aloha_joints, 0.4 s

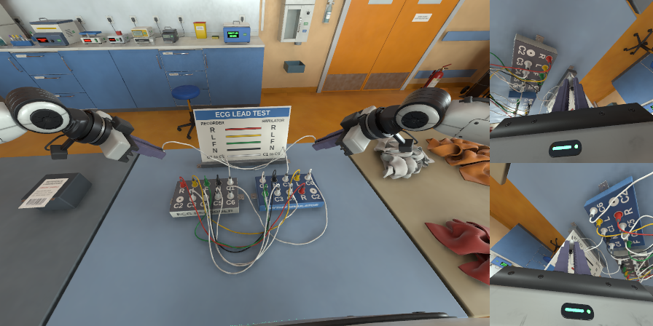R joints 99 72 -101 112 78 -49 -3, 556 -284 189, 58 26 -77, -67 69 -27, 11. L joints 98 64 -99 108 86 -54 -8, 555 238 188, 48 -32 -82, 76 62 20, 11. Torso joints 365. Base. Head -4 46. Camera 151 -6 536, 70 -5 -72, -7 -100 0
[1.719, 1.124, -1.720, 1.891, 1.501, -0.938, -0.141, 0.09, 1.732, 1.251, -1.762, 1.961, 1.368, -0.863, -0.060, 0.09, 0.365, 0.000, 0.000, 0.000, -0.074, 0.799]

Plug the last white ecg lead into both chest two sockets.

[1.643, 1.297, -1.707, 2.143, 1.373, -0.763, 0.167, 0.00, 1.671, 1.462, -1.748, 2.171, 1.293, -0.746, 0.226, 0.00, 0.365, 0.000, 0.000, 0.000, -0.073, 0.798]
